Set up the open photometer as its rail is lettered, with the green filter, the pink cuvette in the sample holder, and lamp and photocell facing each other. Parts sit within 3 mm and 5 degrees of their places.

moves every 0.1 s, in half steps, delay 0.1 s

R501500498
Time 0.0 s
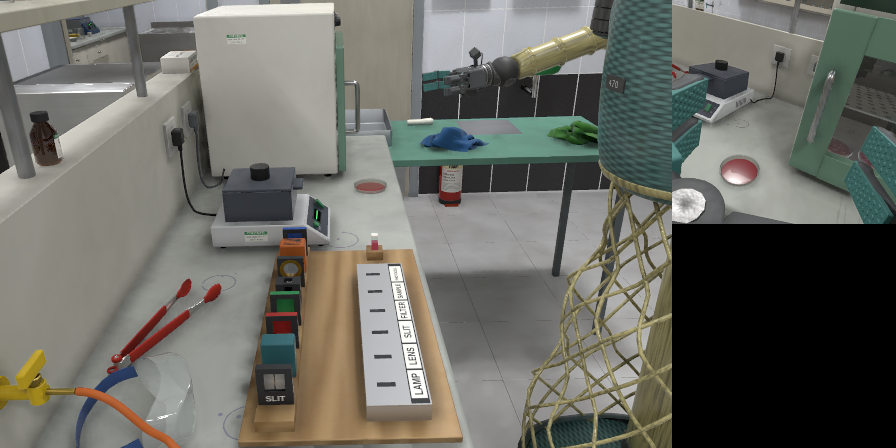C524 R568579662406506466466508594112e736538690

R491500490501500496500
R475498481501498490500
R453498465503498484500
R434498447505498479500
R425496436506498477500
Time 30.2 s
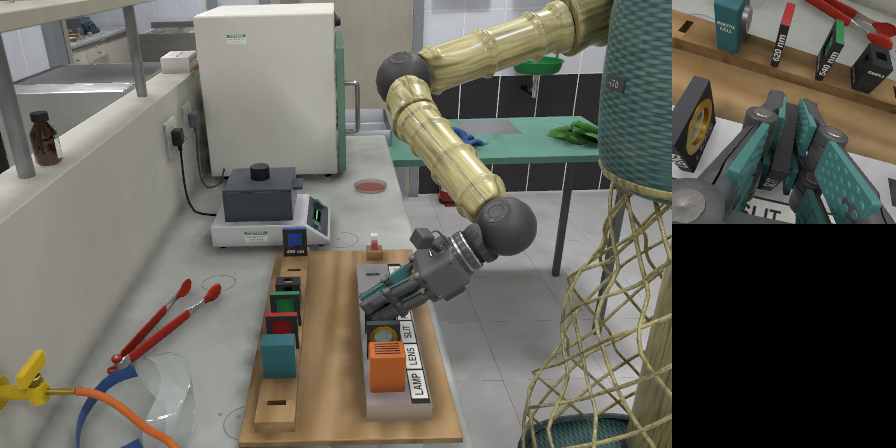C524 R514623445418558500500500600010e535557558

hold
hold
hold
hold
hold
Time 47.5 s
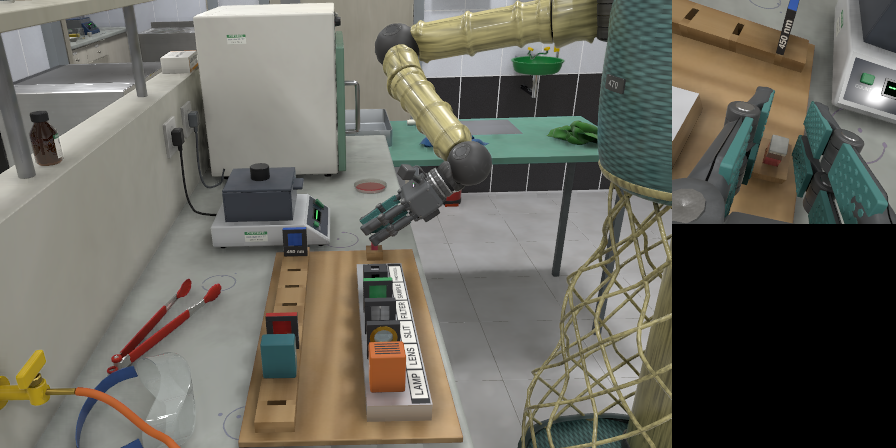C524 R518625523419558500500500600028e540550633

hold
hold
R501500498500500500482
hold
hold
hold
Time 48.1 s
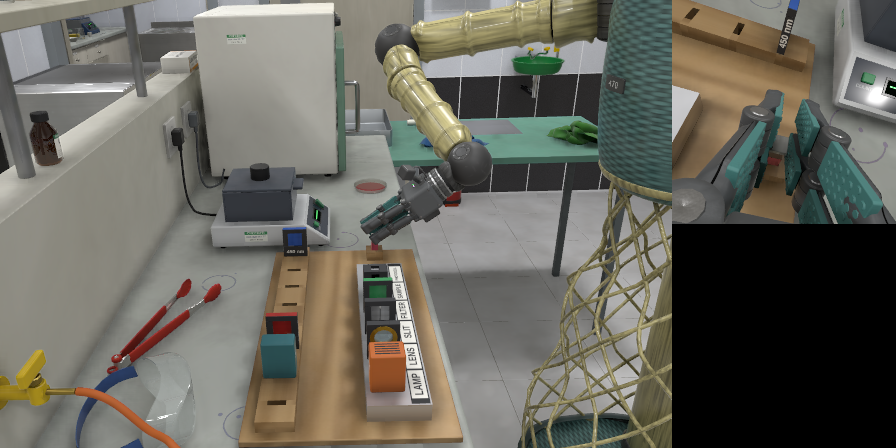C524 R518625523419558500500500600014e540550633

hold
R500500500502500501496
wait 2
R500482500
R501466498
R499456491
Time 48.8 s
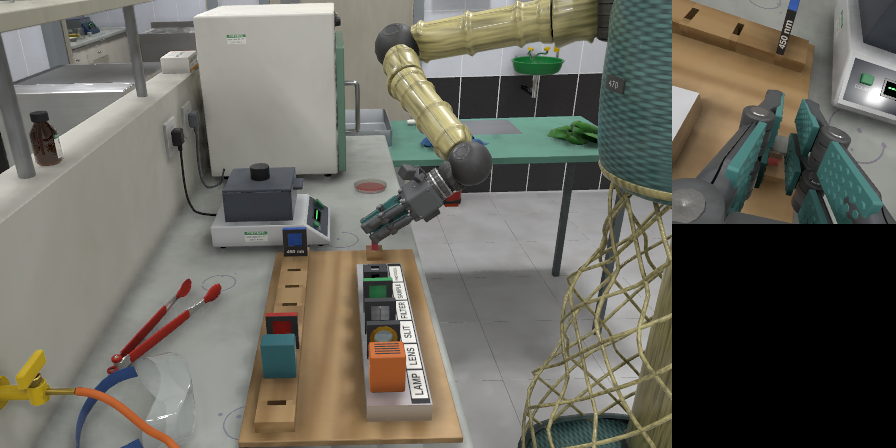C524 R518624523419558500500500600014e540549633

R499452478
R497456454
R496464431
R496470420
R497470418
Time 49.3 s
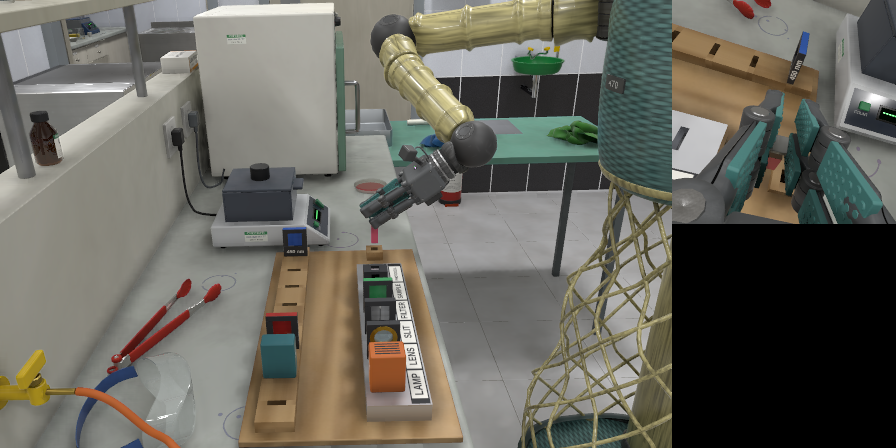C524 R517612514419558500500500600013e536544625

R496470420
R496472420
R496472420
R496472420
R496478420
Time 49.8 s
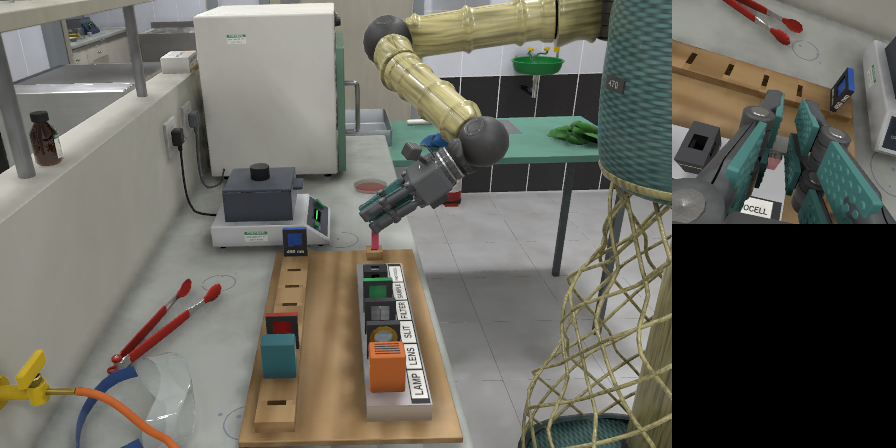C524 R516605492419558500500500600013e531543604

R496484425
R498502451
R500516477
R500514494
hold
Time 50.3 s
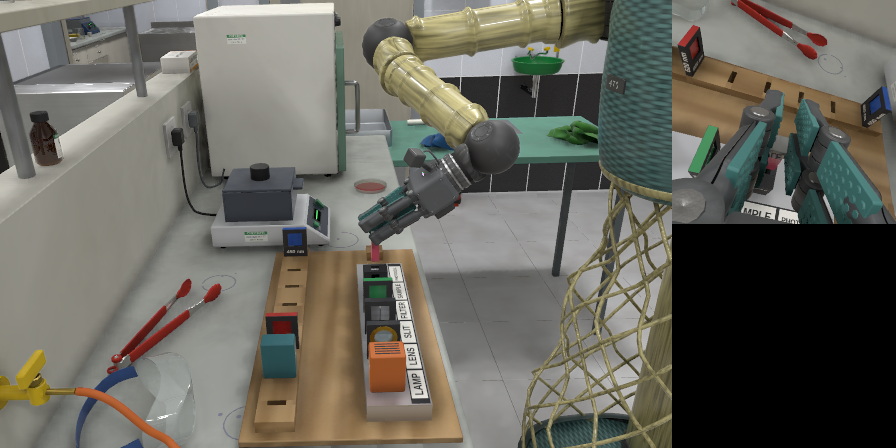C524 R515603476419558500500499600013e530544589

hold
hold
R500502500
R500506500498500499500
R500510500
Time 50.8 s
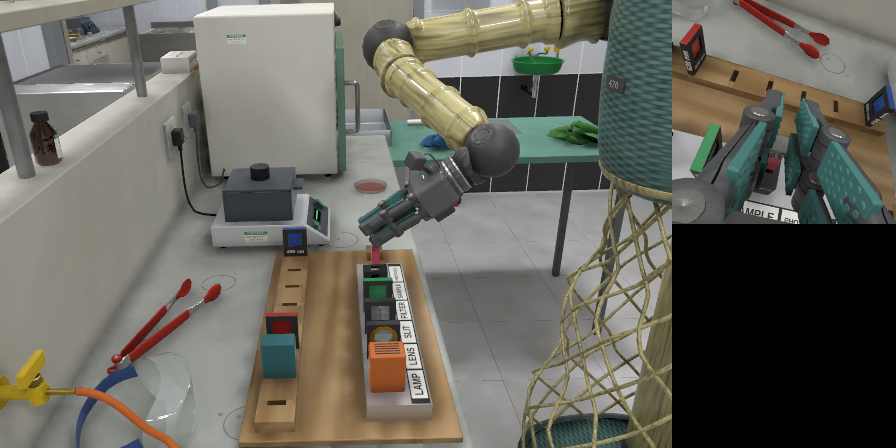C524 R515604476419558500500500600013e530544589

R502510501498500499500
R502510501
R500512500
R500512500
R500510500
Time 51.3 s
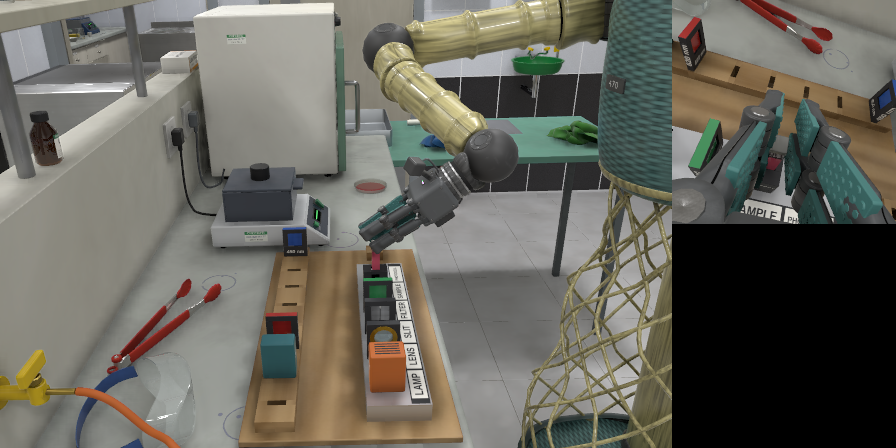C524 R515607476419559499500501600013e530546589

R500510500
R500510500
R500510500
R500510500
R501512498
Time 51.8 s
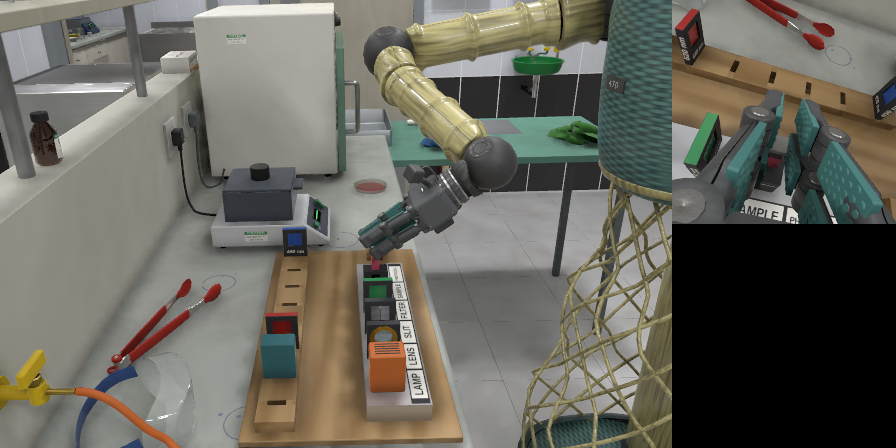C524 R515610476419558499500501600013e530548589

R503512499
R502510501
R500510500
R500512500
R500510500
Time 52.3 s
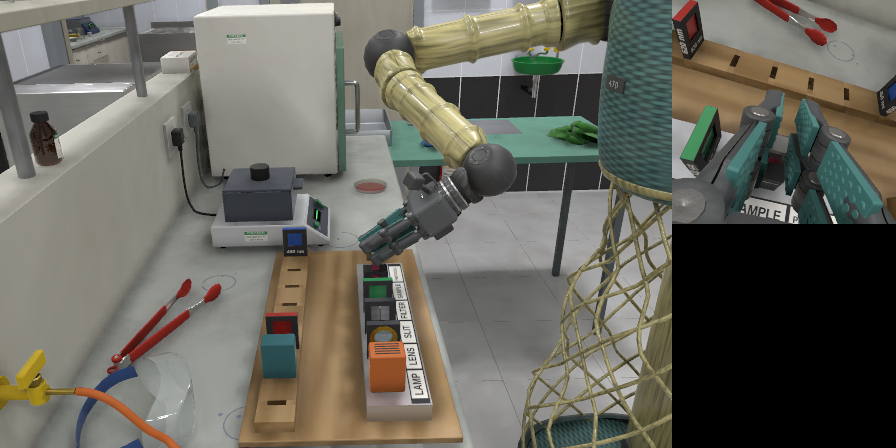C524 R515613476419558499500501600013e531550589

hold
hold
R503500499500500500534
hold
hold
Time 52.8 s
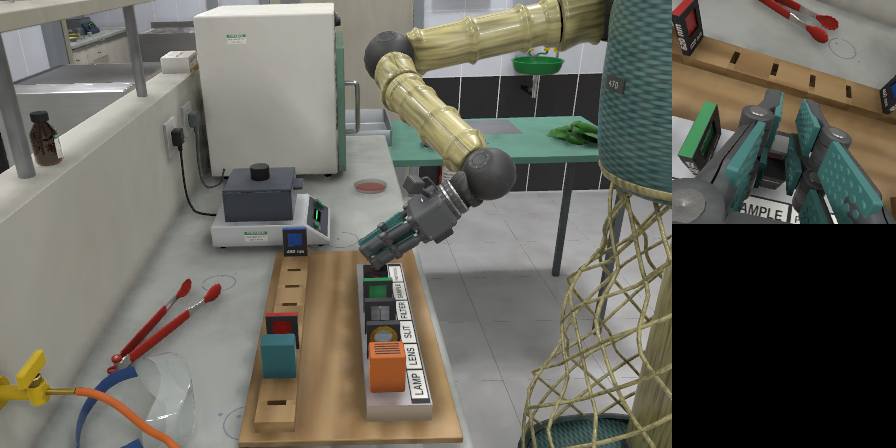C524 R515614476419559499500501600021e531550589

R500500500
hold
hold
R494482498499500496500
R488466492499500489500
R471462473500500483500
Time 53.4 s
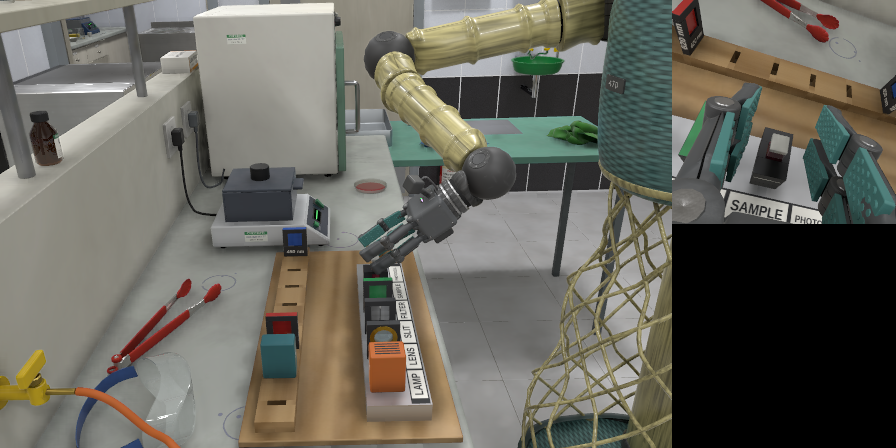C524 R515613476420559499500501600048e531550589

R455468453502500477500
R446482435500500475500
R446496424500500475500
R449508421500500475500
R449512421499500472500
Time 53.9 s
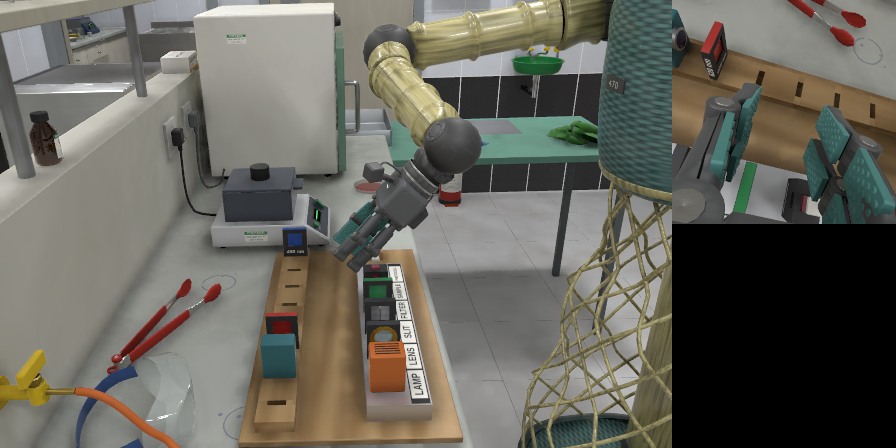C524 R503607462434575500500500600048e530546581

R449514421499498472500
R449512421498498474500
R451514422500500477500e519518415
R452514424500500477500
R454512425500498477500
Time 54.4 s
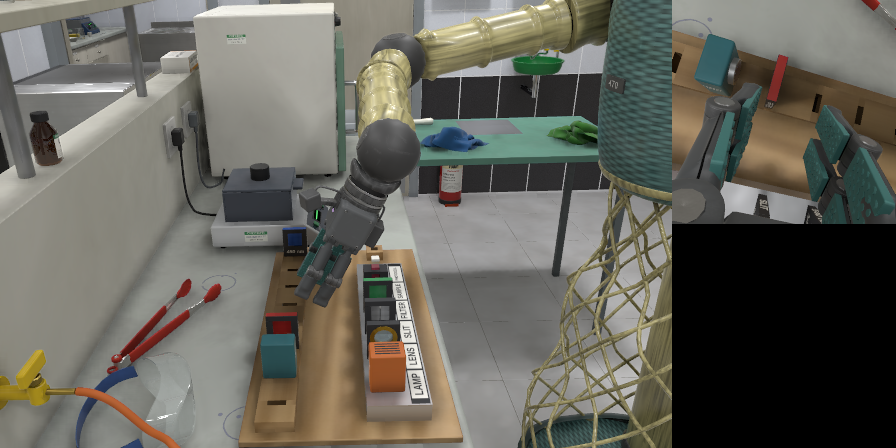C524 R489610441455589500501500600048e533549559

R456510432499498478500
R467510448499500485500
R480506466499500489500
R491502484
R497502497
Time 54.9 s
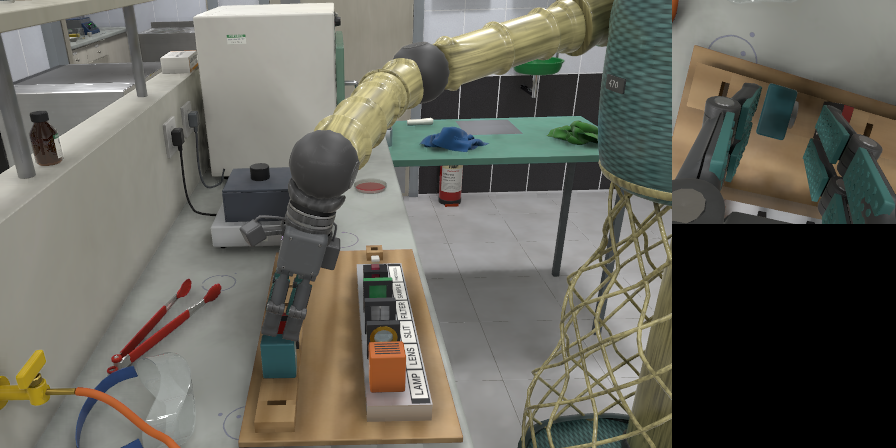C524 R479613424473596500500500600048e541550535

hold
hold
hold
hold
R496516501
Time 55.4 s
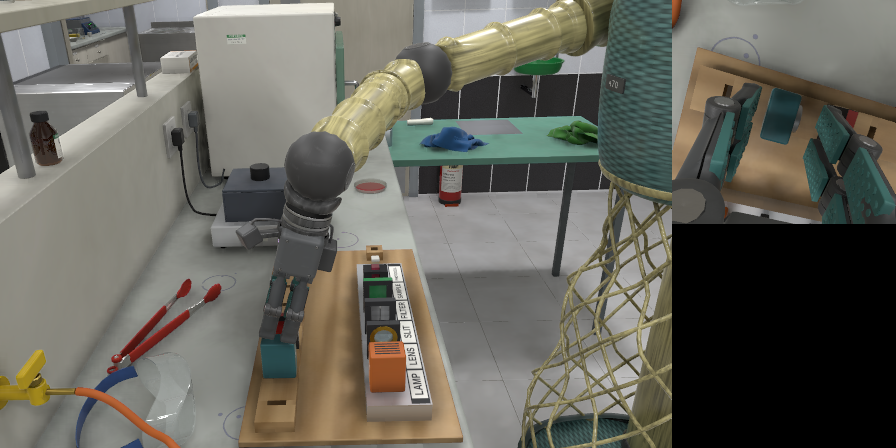C524 R479613424473596500500500600048e541550535

R493534502
R491548501
R494550500
R496542499
R498528499
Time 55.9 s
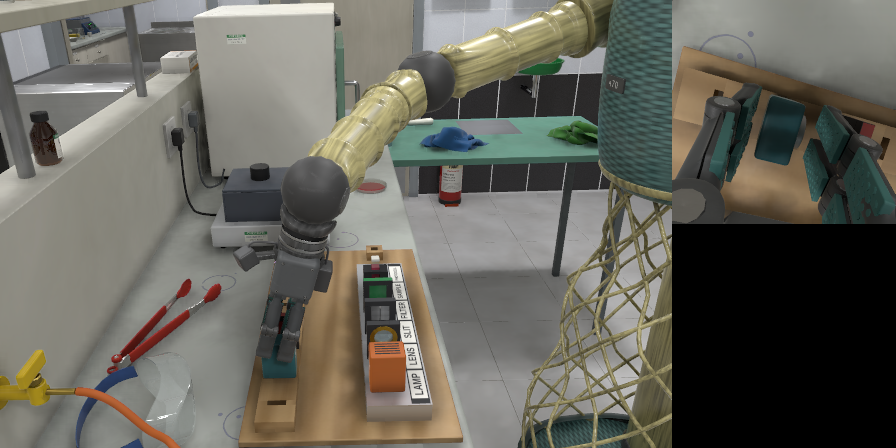C524 R477622424473596501500499600048e543554533

R500512500
hold
R500500500
hold
R500500500500500500478
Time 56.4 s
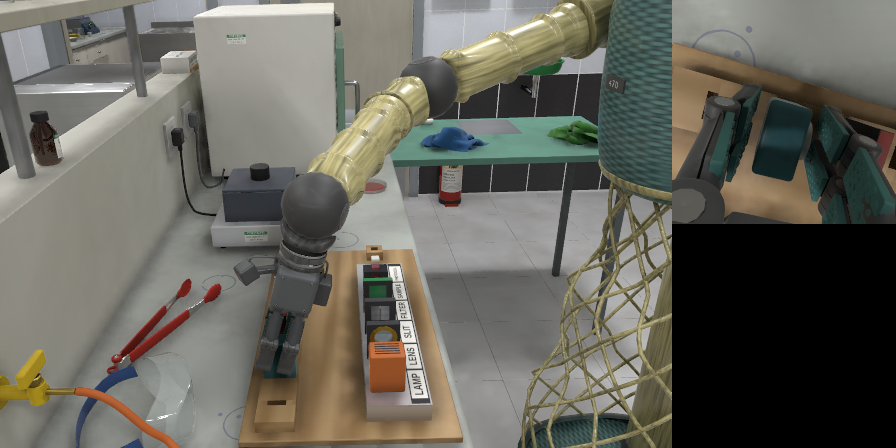C524 R477626424472596500500500600048e544556532

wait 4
R500498500500500500491
hold
hold
R502480501
R502460501
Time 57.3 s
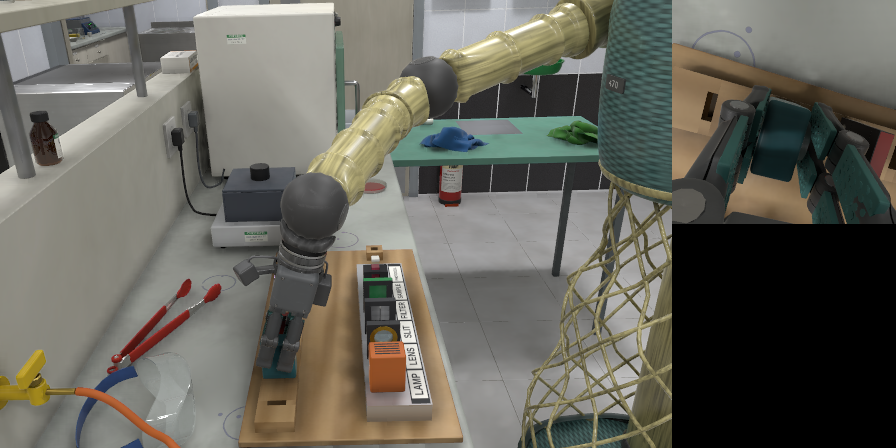C524 R477626424473596500500500600033e544556532

R508440503
R519432507498496499500
R528430518498474499500
R532436535501452498500e466482586
R533452545501436498500
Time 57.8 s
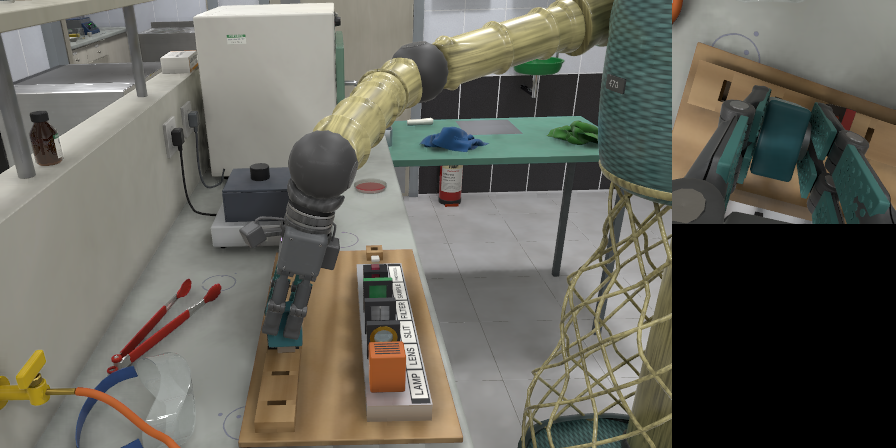C524 R480611426472596497492500600033e539549540

R529468550501430498500
R525480551501428498500
R525488551501426498500
R524494553501426498500
R523498555499426497500e493512582
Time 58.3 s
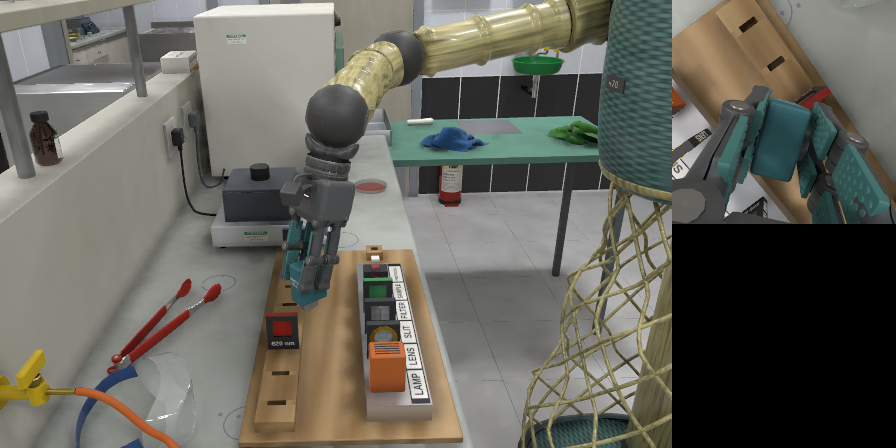C524 R488603439479596482434499575033e532547566

R523498557499426497500e497516577
R523498557501426498500e498510567
R523496555501426498500e500506561
R526498553501428498500e501504553
R523498555501428498500e503506547
